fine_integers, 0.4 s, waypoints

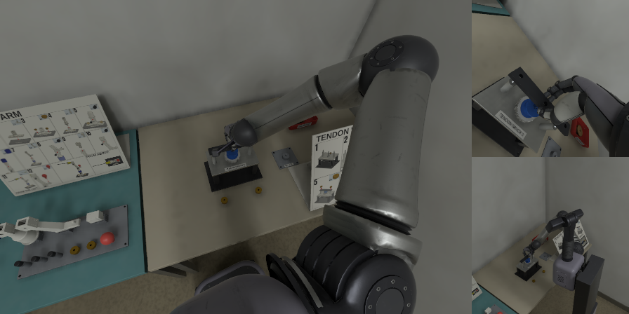R 494 -184 178, 0 -2 -100, 100 -10 0, 20, tips 13 24 104, 19 56 105, 5 56 105, -8 36 47. Base. Head -24 57. Camera 115 -30 743, 49 -22 -84, -41 -91 0
49403,-18404,17781,23199,21003,-149,1985,1273,2383,10393,1947,5640,10508,492,5615,10528,-833,3575,4728,0,0,0,-4189,10017

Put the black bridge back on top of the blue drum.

49403,-18404,17181,23170,21013,-172,585,1310,3317,10164,1963,5272,10424,551,5141,10292,-829,3489,4711,-34,53,0,-4186,9993
